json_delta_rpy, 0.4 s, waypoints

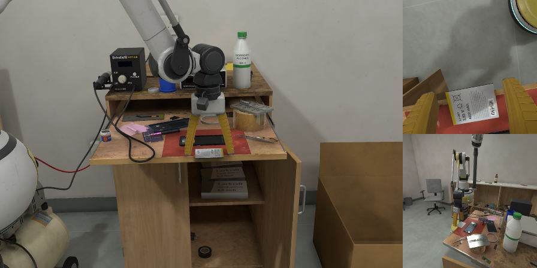R 581 -182 768, 0 0 -100, -71 71 0, 94. Camera -131 -864 1212, 66 66 -37, 70 -72 -3

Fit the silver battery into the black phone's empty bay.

{"arm": {"position": {"x": -0.1, "y": 0.4, "z": -16.1}}}
